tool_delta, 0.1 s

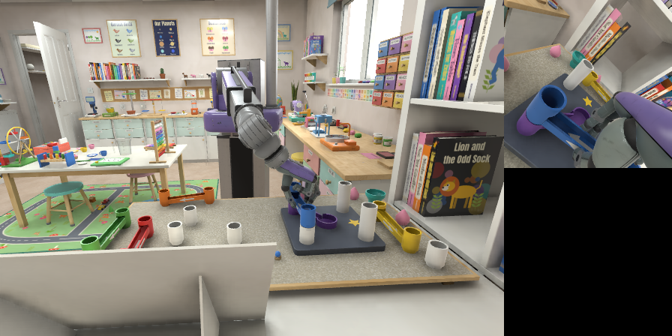R 125 303 634, 5 100 -5, 100 -5 8, 20, tips 16 29 122, 24 64 123, 6 64 123, -8 29 64, -17 31 56. Base. Camera 415, -1 30 95, 100 2 0

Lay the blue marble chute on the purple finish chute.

R501500506500500500485t501518494i499490498m500491496r500500499l501500501 B500500500
